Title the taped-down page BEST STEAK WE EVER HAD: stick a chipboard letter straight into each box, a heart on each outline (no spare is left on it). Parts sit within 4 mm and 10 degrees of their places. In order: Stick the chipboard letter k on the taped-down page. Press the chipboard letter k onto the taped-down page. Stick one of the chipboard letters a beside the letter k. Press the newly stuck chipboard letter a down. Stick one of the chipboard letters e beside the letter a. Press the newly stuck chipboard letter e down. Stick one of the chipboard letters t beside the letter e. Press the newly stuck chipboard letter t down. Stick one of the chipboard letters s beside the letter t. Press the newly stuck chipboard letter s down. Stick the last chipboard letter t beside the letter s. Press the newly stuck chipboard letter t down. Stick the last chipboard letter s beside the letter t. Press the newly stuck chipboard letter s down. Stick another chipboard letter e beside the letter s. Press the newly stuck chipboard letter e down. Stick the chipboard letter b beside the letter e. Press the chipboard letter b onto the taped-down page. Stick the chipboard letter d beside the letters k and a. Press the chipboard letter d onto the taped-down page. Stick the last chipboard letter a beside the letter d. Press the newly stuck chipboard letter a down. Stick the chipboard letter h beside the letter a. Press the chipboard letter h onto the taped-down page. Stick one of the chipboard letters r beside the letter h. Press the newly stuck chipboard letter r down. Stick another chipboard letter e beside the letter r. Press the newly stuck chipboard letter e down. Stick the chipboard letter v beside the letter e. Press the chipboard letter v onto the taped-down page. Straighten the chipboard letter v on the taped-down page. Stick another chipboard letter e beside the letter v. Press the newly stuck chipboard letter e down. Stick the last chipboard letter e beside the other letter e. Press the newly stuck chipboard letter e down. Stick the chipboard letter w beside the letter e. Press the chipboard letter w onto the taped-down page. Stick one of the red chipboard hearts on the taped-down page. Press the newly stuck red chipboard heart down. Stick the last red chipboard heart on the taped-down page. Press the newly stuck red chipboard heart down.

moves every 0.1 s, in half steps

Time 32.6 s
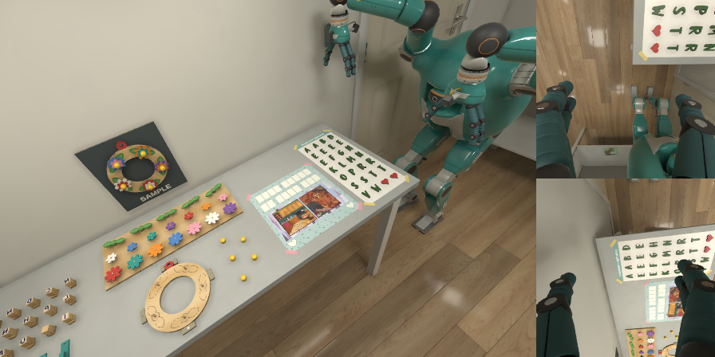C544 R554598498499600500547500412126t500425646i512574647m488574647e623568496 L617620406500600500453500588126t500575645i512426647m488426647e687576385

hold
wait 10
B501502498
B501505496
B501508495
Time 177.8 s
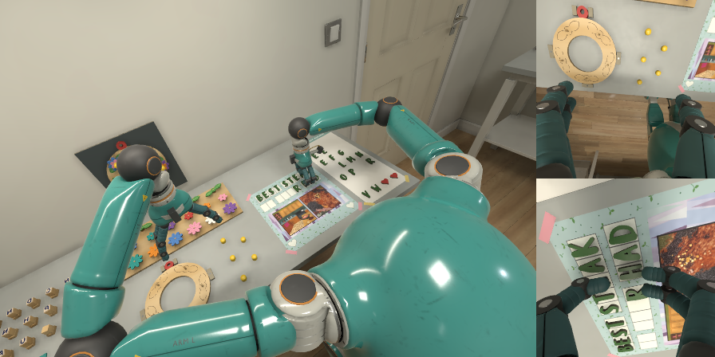C544 R510671428500600500535500406036t500473630i512526630m488526631e584617436 L434620335501600500583499556126t500575645i512426647m488426647e420597271

R552496594e554484503
R552498594e550494501
R552502592500498500500
R552502594
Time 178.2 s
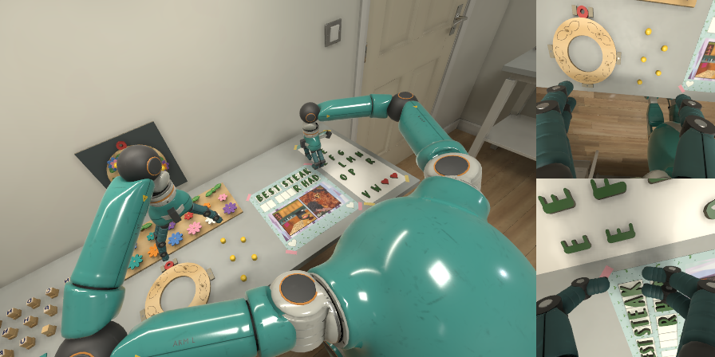C544 R521671449500600499536499407036t500473629i512526630m488526631e595615437 L434620335501600500583499556126t500575645i512426647m488426647e420597271

R550502589
R545506580
R536508565
R526510549
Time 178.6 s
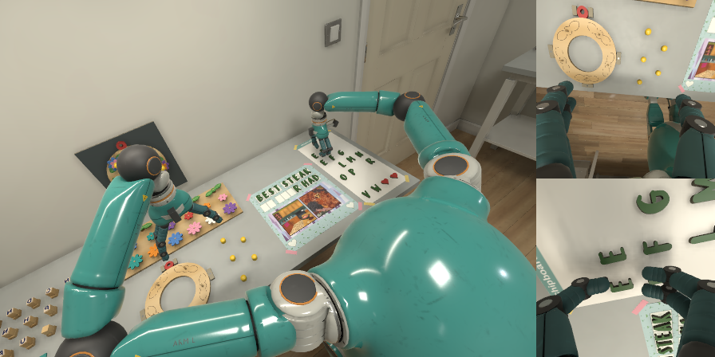C544 R530672466500600499536499407036t500473629i512526630m488526631e599616437 L434620335501600500583499556126t500575645i512426647m488426647e420597271

R514508526
hold
R500500500
hold
hold
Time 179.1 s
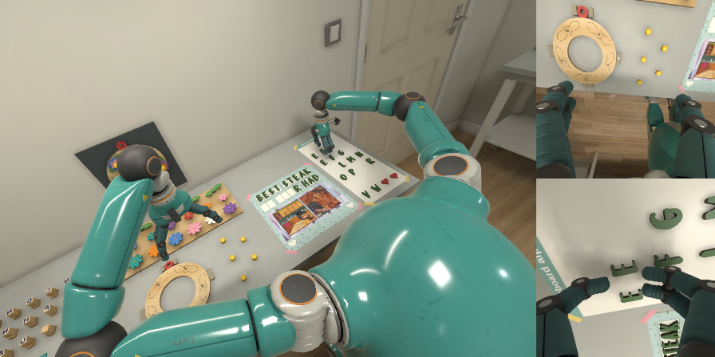C544 R532673469500600500536500407036t500473629i512526630m488526631e600616437 L434620335501600500583499556126t500575645i512426647m488426647e420597271

R498508499
R498516499
R498520499500498500500
R498516499
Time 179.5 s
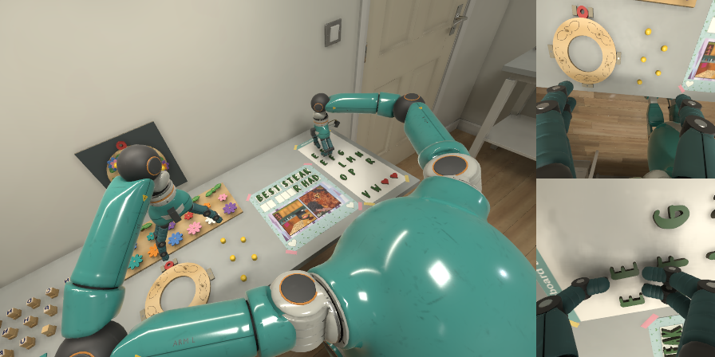C544 R532676469500600500537500407036t500473629i512526630m488526631e599617437 L434620335501600500583499556126t500575645i512426647m488426647e420597271

R501512498
R500508500
hold
hold
Rt500504500i500496500m500496500
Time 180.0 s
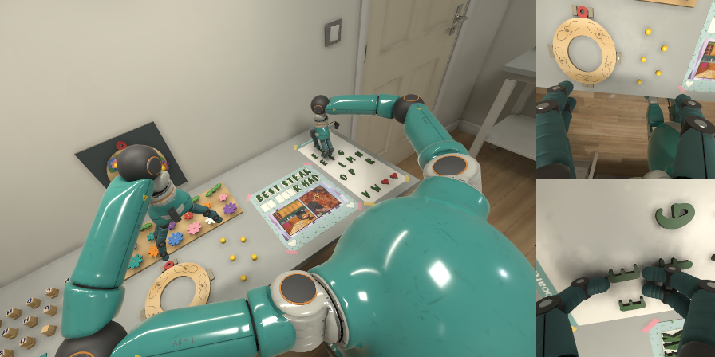C544 R532678469500600500537500407036t500473629i512526630m488526631e599618437 L434620335501600500583499556126t500575645i512426647m488426647e420597271

Rt500505500i500495500m500495500
Rm500495500
Rt500498500i500495500m500495500
Rt500499500i500499500m500500499
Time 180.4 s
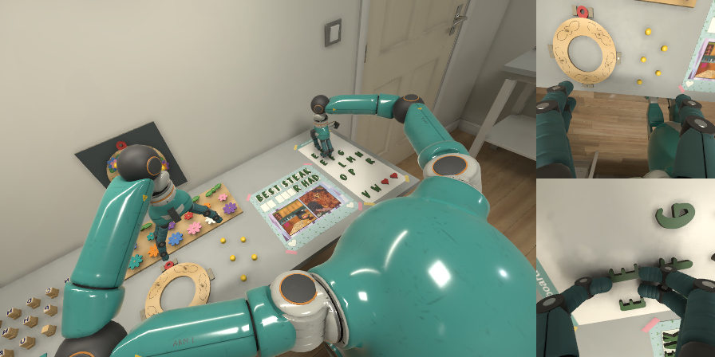C544 R532677469500600500537500407029t500475630i512522631m488520631e599618437 L434620335501600500583499556126t500575645i512426647m488426647e420597271

Rt500501499i500498499m500500499
Ri500499499
R500500500t500502499i500498499m500499500
R500498500
R501494498
R498490495t500502500m500499500
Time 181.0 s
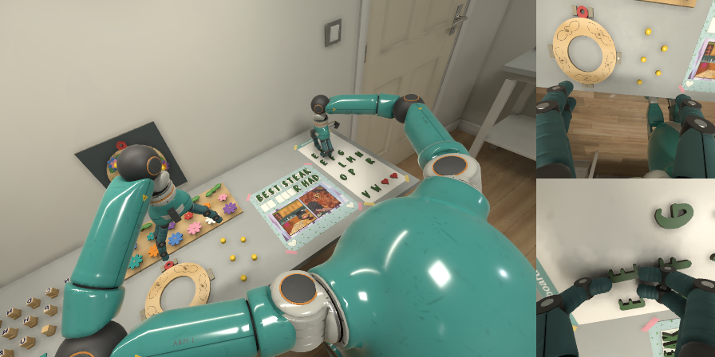C544 R532677469500600500537500407028t500476629i512522630m488520630e600618437 L434620335501600500583499556126t500575645i512426647m488426647e420597271

R490486484
R478482472
R466482454i500497499
R455486440
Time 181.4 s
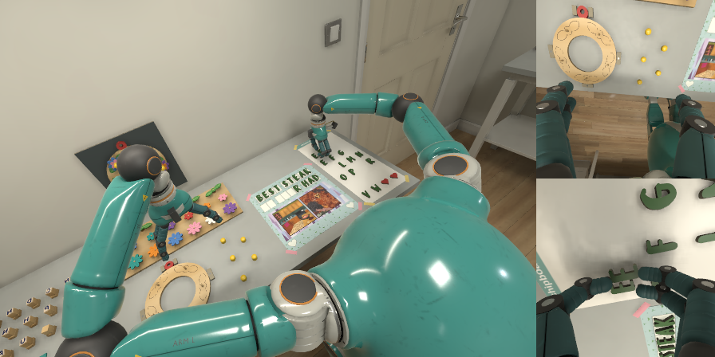C544 R528673463500600500537500407028t500476630i512522630m488519630e598617437 L434620335501600500583499556126t500575645i512426647m488426647e420597271

R448488430
R446490425
R446492425e461494500
R445494424500502500500e454496499
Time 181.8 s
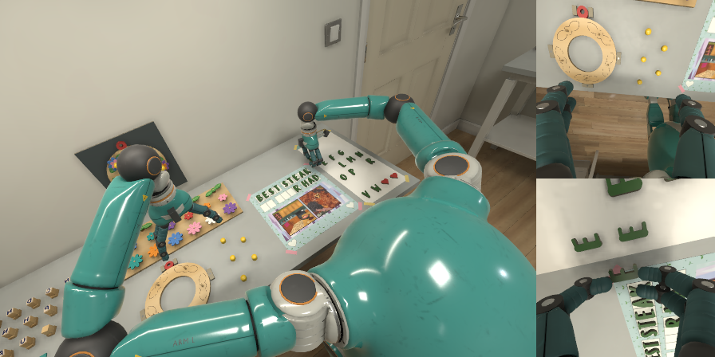C544 R516671447500600500537500407028t500476630i512522630m488519630e591616437 L434620335501600500583499556126t500575645i512426647m488426647e420597271

R443496423e451500497
R445498424e445502495
R445500424e444502492
R446508425
